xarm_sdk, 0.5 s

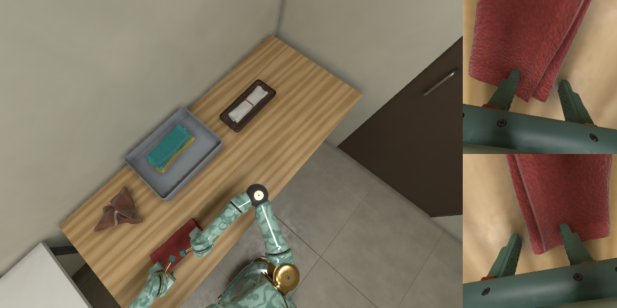R 500 -89 19, 19 3 -98, 98 -2 18, 55. L 514 119 19, 19 0 -98, -98 -4 -19, 56. Base. Camera 388 -218 1180, 25 -22 -94, -71 -70 -2
right.set_servo_cartesian([499.7, -89.2, 19.0, 169.4, -1.7, 89.2])
right.set_gripper_position(427)
left.set_servo_cartesian([513.6, 119.0, 18.9, -169.3, -0.5, -87.9])
left.set_gripper_position(432)
base.move(0.0, 0.0, 0.0)

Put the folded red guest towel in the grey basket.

right.set_servo_cartesian([507.2, -88.7, 16.5, 165.0, -1.8, 89.4])
right.set_gripper_position(245)
left.set_servo_cartesian([521.2, 118.5, 16.3, -164.7, -1.1, -88.0])
left.set_gripper_position(242)
